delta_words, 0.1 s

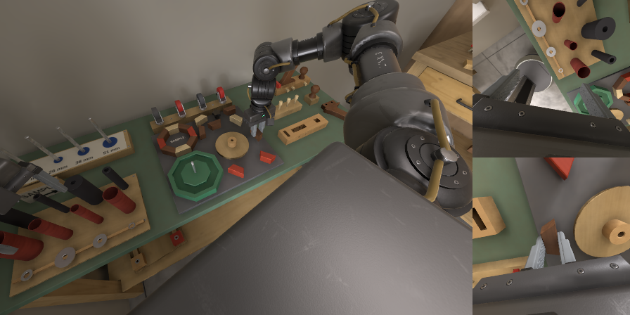R 85 557 521, 0 100 0, -87 0 -50, 24. L -386 354 114, 0 100 0, 23 0 97, 110. Camera 1464, 0 82 58, 100 0 0

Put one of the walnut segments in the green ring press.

R left 10 up 33 near 13 ccw 8 close 23 L right 0
